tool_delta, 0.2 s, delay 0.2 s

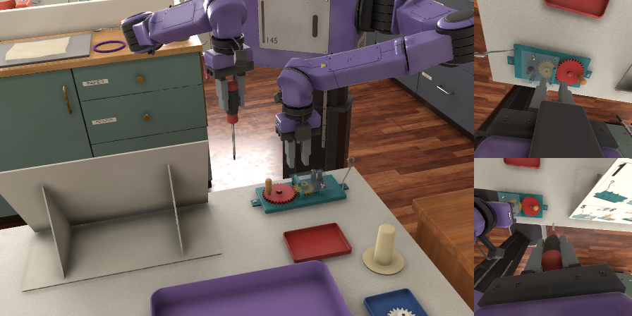R -39 461 991, -1 100 0, -88 -1 -47, 30. L 111 622 987, 0 100 0, -98 0 -22, 26. Base. Camera 730, -3 52 85, 100 6 0

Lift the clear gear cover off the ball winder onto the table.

R500500500500500500490 L500500524500500500497 B500500500
